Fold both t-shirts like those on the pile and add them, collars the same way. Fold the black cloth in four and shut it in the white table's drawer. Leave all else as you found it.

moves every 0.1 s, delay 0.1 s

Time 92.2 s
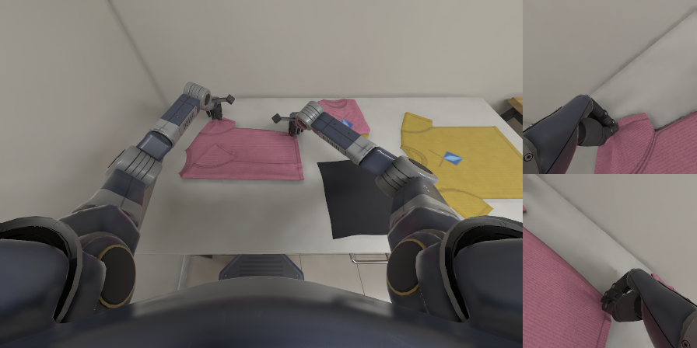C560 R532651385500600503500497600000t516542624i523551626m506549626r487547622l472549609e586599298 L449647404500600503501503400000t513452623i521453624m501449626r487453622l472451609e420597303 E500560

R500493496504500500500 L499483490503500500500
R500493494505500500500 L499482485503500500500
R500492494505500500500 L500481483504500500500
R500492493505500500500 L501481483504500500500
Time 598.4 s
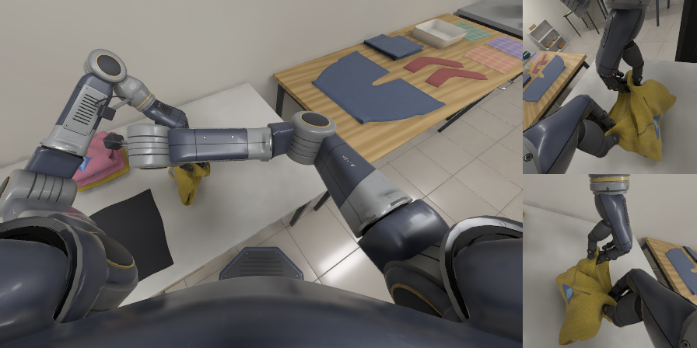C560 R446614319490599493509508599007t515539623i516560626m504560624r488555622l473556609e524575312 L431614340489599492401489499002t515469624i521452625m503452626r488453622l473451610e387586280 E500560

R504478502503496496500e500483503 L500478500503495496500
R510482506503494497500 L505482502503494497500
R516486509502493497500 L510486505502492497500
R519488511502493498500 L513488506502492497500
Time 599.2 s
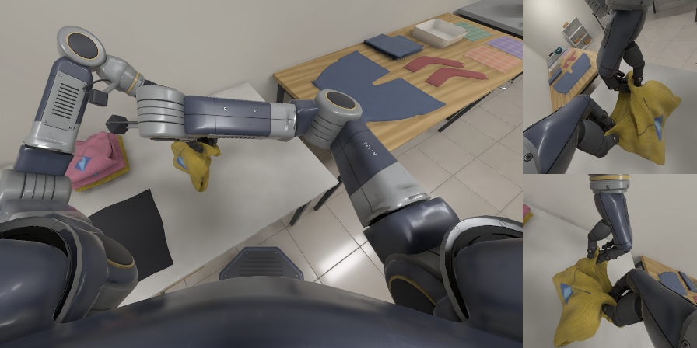C560 R457601327499600499488501599006t516539623i516561626m504560624r488555622l473556609e536568316 L438601345498600499403498476002t515469624i521452625m503452626r488453622l473451610e386585280 E500560

R519489511503493498500 L513489505502492498500
R519489511503493498500 L513489505503492498500
R518489511502492498500 L513489505503491498500
R518489511502492498500 L513489505503491498500
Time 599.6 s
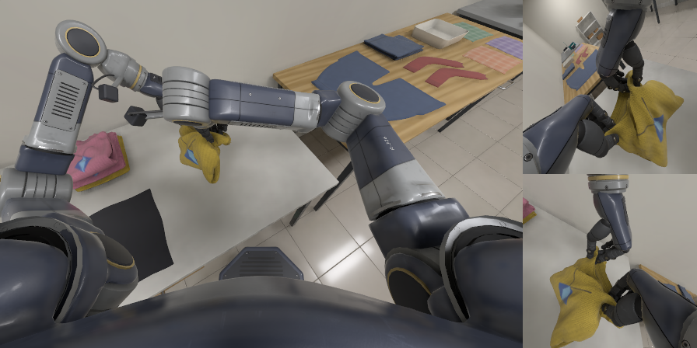C560 R464597332502600502478498598006t516539623i516561626m504560624r488554622l473556609e543565318 L442597347501600502406502466002t514469624i521452625m503452626r488453622l473451610e387584281 E500560

R518489511503493499500 L513488505503492498500
R518489511503493499500 L513488505503492498500
R518489511503492499500 L514489504503492499500
R519492510503492499500e526495499 L515492503503491499500
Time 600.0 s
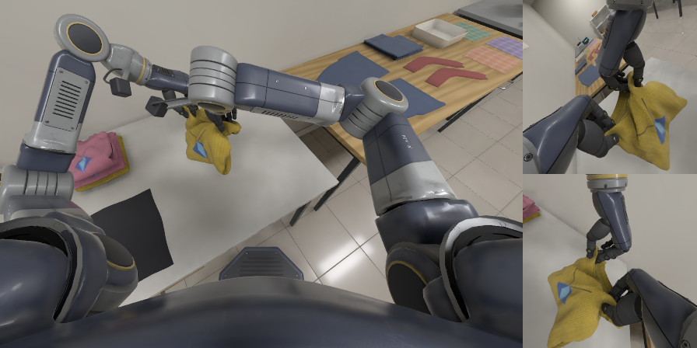C560 R471593338504600507467495594006t517540623i516561626m504560624r488554622l473556609e553564318 L448592350504600506411506454002t514469624i521452625m503452626r488453622l473451610e388584283 E500560

R520494509503492499500e526497497 L516495502503491499500
R521495509502492499500 L517496501503492499500
R520496509502492499500 L517496500503492499500
R520498508503492499500 L517497500503491499500
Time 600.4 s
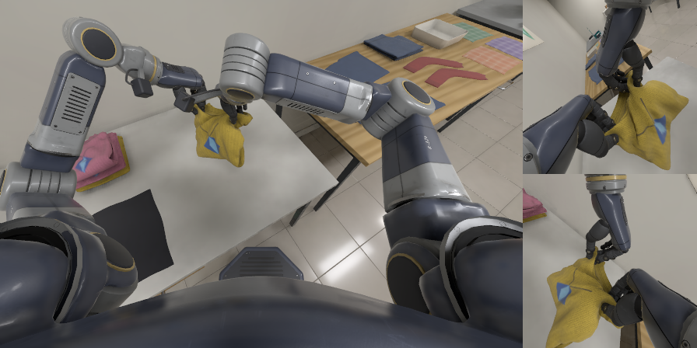C560 R480591343504599511455492589006t517540623i516561626m504560624r488554622l473556609e564564317 L455591352504599511418510444002t514469624i521452625m503452626r488453622l473451610e388584284 E500560

R520496508503492499500 L517495501503491499500t505466485
R520496509503492499500 L517496500503491499500
R520495509503492499500 L517496500503491500500
R520496508503492500500 L517496500503492500500
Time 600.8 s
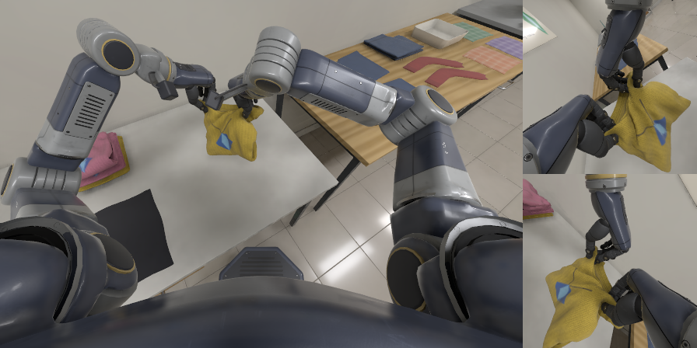C560 R488589347504599516444489582005t518540623i516561626m504559624r488554622l473556609e575566315 L462589353504599516427513433002t514469624i521452625m503452626r488453622l473451610e390583286 E500560

R520496509503492500500 L517495501503492499500
R520496509503492500500e521504490 L518496501503491499500
R519496509502492500500e522504489 L518496500503491500500
R519496509502492500500 L518496500503491500500
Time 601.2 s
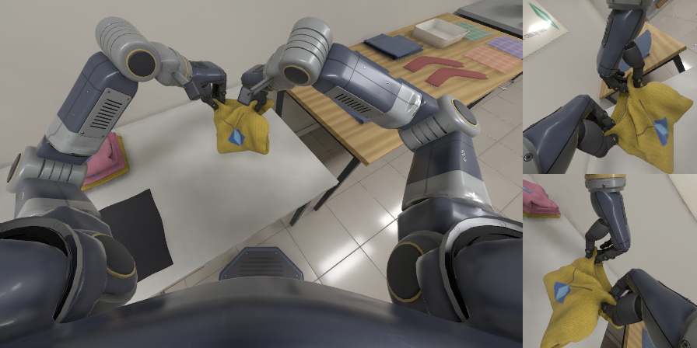C560 R496587352502598521434485574005t518541623i515561626m504559624r488554622l473556609e584568311 L470587354502598520436517425002t513469624i521452625m503452626r488453622l473451610e392581290 E500560

R519496509503492500500 L518495500503491500500
R519496509503492500500 L518496500503492500500
R518496508503492500500 L517496500503492501500
R511497505 L510498500e509491510
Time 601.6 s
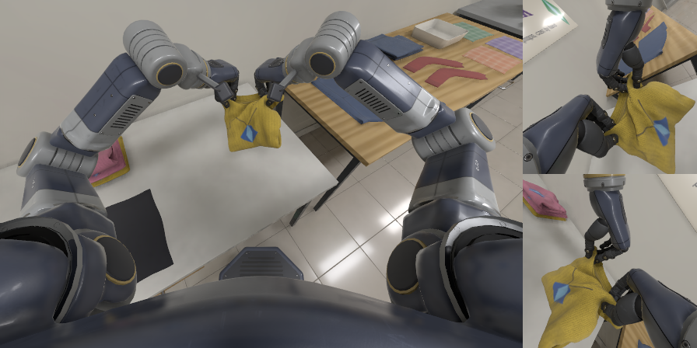C560 R504586356499597525425483564005t519541623i515562626m504559624r488554622l473556609e592571306 L477586355499597525447521418002t513469624i521452625m503452626r488453622l473451610e397578296 E500560

Rt501529485 L503499499e502496503
R500499499500500500500 Le499499500
hold
Rl500499500
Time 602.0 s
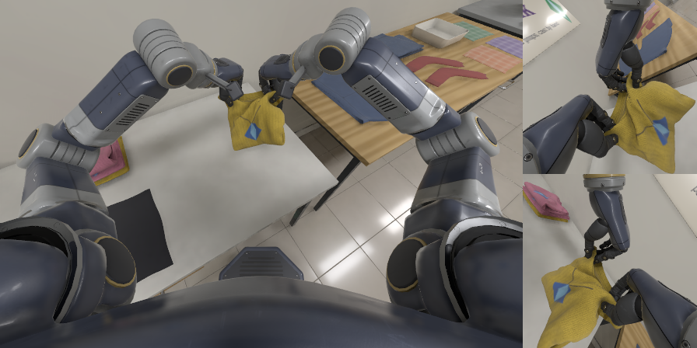C560 R505585357498597526423482561005t519541623i515562626m504559624r488554622l473556609e594572304 L479585355498597526449521417002t513469624i521452625m503452626r488453622l473451610e399575299 E500560

hold
hold
hold
hold
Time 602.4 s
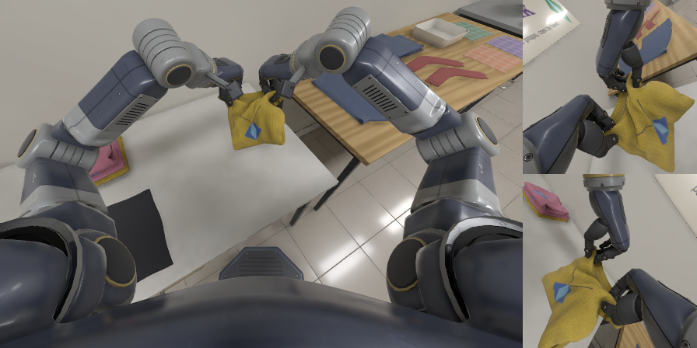C560 R505585357498597526423482562005t519541623i515562626m504559624r488554622l473555609e594572304 L479585355498597526449521417002t513469624i521452625m503452626r488453622l473451610e399575299 E500560

hold
hold
B500501501
B498507508
B494518521
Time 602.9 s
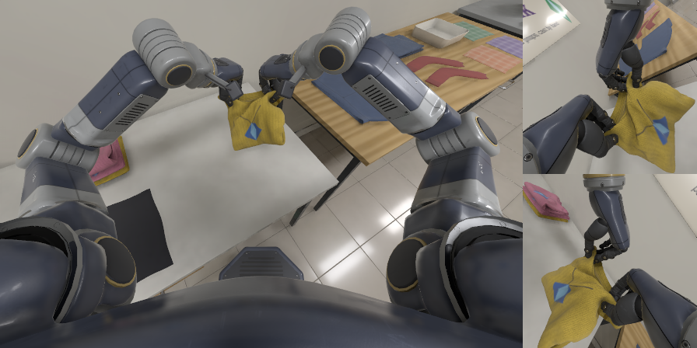C560 R505585357498597526423482562005t519541623i515562626m504559624r488554622l473555609e594572304 L479585355498597526448521417002t513469624i521452625m503452626r488453622l473451610e399575299 E500560

R496499498 B490530535
B486540548
B483548558
B480554565
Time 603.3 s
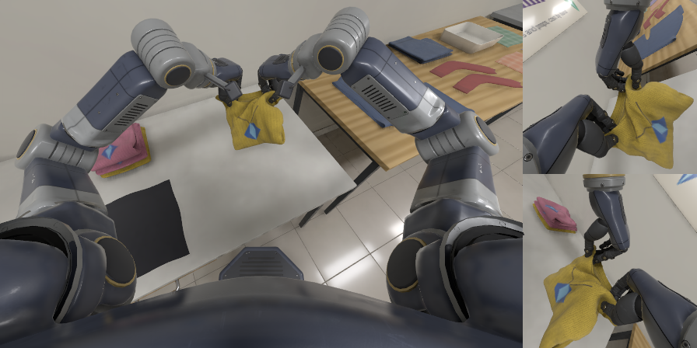C560 R504585357497597526423482562004t520541623i515562626m504559624r488554622l473555609e592572304 L478585355497597525448520417002t513469624i521452625m503452626r488453622l473451610e397575298 E500560

B478558570
B477559571
B478557570
B480554566
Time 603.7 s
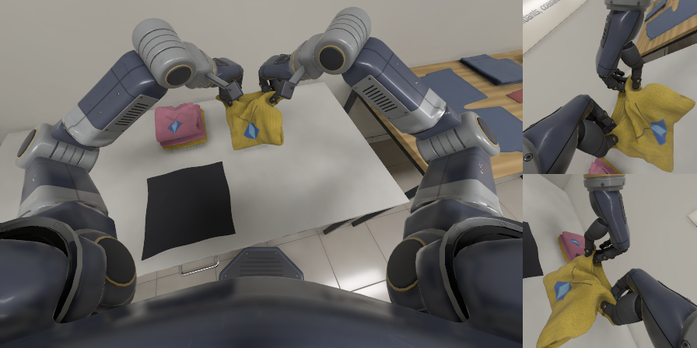C560 R505585357498597526423482562004t520542623i515562626m504559624r488554622l473555609e594572304 L479585355498597525448521417002t513469624i521452625m503452626r488453622l473451610e399575298 E500560

Rm501492497 B482549559
B485541550
B489531538
B494520524
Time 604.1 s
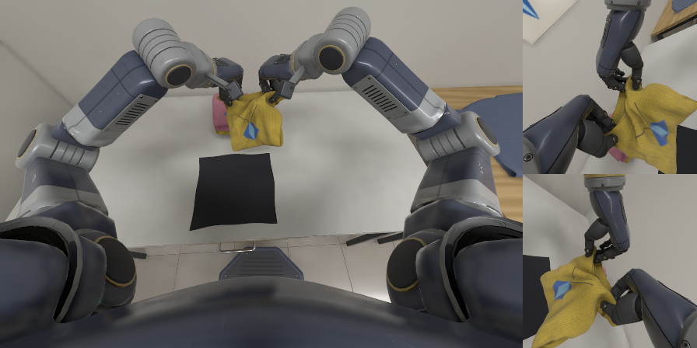C560 R506585357499597526423482562003t521542623i515562626m504559625r488554622l473555609e594572305 L479585355498597526449521417002t512469623i521452625m503452626r488453622l473451610e399575298 E500560

B498509511
B504508502
B513518499
B522531499
